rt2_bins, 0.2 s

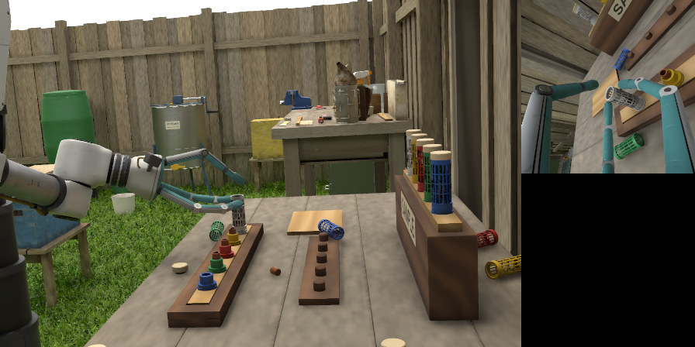R 548 -2 900, 87 39 -30, -28 -11 -95, 37, tips 0 -25 200, 22 13 200, -22 13 200. Base. Camera 844 -1109 1119, -21 96 -16, 98 20 -7

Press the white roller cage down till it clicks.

0 129 128 137 136 168 116 208 128 131 128 126 127 128 131 126 128 128 128 128
